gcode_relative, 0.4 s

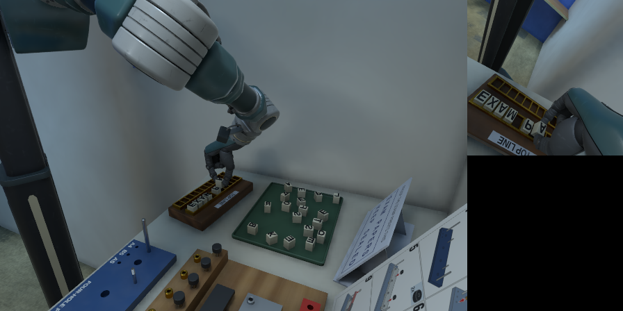R 310 -265 64, 1 0 -100, -33 94 0, 7, tips 15 31 124, 16 61 125, 7 45 63, -10 43 56, -22 41 51. Base. Camera -39 -849 439, 51 76 -41, 82 -57 -2

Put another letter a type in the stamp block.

G91 G1 X1.3 Y1.4 Z-8.8 A0.0 B0.0 C0.0 S0.0
